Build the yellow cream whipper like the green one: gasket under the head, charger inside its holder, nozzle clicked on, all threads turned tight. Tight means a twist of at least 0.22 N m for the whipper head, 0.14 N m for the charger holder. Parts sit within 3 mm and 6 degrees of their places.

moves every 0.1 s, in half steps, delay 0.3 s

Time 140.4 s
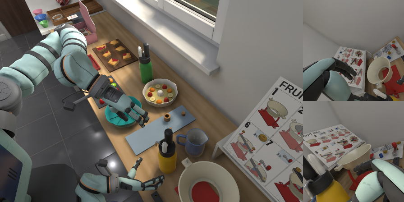C550 R489665313565525572574500433081t512490603i518589604m503590606e466648230 L482610326531595497417529547050t512492604i518430606m503430605e421590405

hold
hold
hold
hold
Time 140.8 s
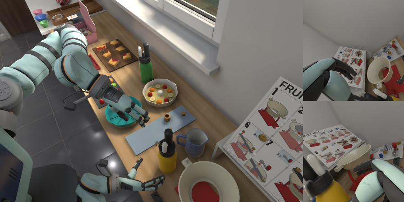C550 R490665313565525572574500432081t512490603i518589604m503590606e466648230 L482610326531595497416529547050t512492604i518430606m503430605e420590405

hold
hold
hold
hold
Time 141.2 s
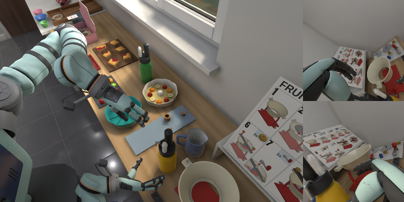C550 R490665313565524572574500432081t512490603i518589604m503590606e466648230 L482610326531595497416529547050t512492604i518430606m503430605e421590405

hold
hold
hold
hold
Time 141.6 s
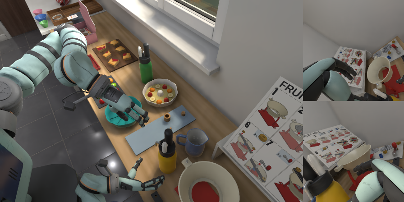C550 R490665313565524572574500432081t512490603i518589604m503590606e466648230 L482610326531595497416529547050t512492604i518430606m503430605e421590405

hold
hold
hold
hold
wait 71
done
